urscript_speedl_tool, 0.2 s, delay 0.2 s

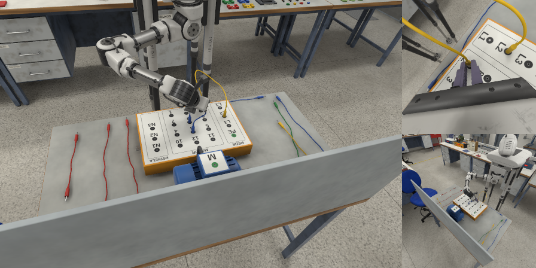R 29 652 743, 29 76 58, 90 -2 -43, 11. Base. Camera 746, 4 74 67, 100 -5 0

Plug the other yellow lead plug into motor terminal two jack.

speedl(in_tool([-0.014, 0.001, 0.023, 0.00, 0.00, 0.00]), a=5)
rq_move(255)
set_base([0.000, 0.000, 0.00])
